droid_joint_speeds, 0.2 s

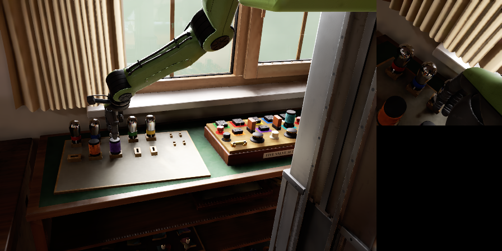R joints -17 42 74 -59 100, 273 -581 103, 1 -5 -100, 4 -100 5, 42, tips 15 19 124, 24 75 126, 6 76 125, -10 40 66. Torso joints 937. Base. Camera 339 378 569, -29 -86 -43, -95 30 3

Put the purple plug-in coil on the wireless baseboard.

[0.15, -0.08, -0.18, 0.01, -0.11, 0.57, 0.000, 0.000, 0.000, 0.000, 0.000, 0.000, 0.000, 0.000, 0.000, 0.000, 0.000, 0.000, 0.000, 0.000, 0.000, 0.00]
